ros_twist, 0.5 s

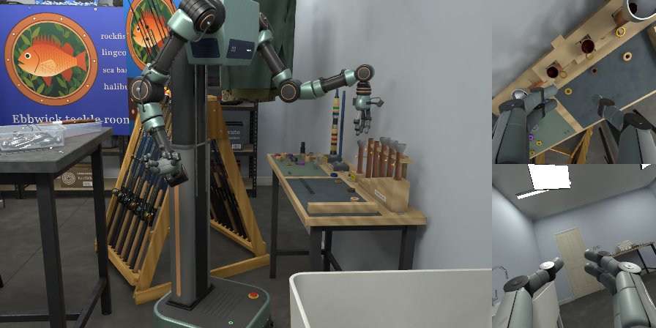R 79 -489 225, 29 -84 45, -86 -44 -27, 31, tips 0 -25 145, 12 23 147, -12 23 147. L 548 278 246, 0 3 -100, -20 -98 -3, 50, tips 0 34 146, 12 -33 147, -12 -33 147. Base. Camera 831 -1516 496, -40 89 -22, 91 41 1

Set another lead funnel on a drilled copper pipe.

right_twist: {linear: {x: -0.001, y: 0.001, z: 0.000}, angular: {x: 0.00, y: 0.00, z: 0.00}}
right_gripper: {position: 0.031}
right_thumb: {thumb_x: 0.000, thumb_y: 0.000, thumb_z: 0.000}
right_index: {index_x: 0.000, index_y: 0.000, index_z: 0.000}
right_middle: {middle_x: 0.000, middle_y: 0.000, middle_z: 0.000}
left_twist: {linear: {x: -0.179, y: 0.137, z: -0.100}, angular: {x: 0.03, y: -0.06, z: 0.55}}
left_gripper: {position: 0.050}
left_thumb: {thumb_x: 0.000, thumb_y: 0.000, thumb_z: 0.000}
left_index: {index_x: 0.000, index_y: 0.000, index_z: 0.000}
left_middle: {middle_x: 0.000, middle_y: 0.000, middle_z: 0.000}
cmd_vel: {linear: {x: 0.000, y: 0.000}, angular: {z: 0.000}}
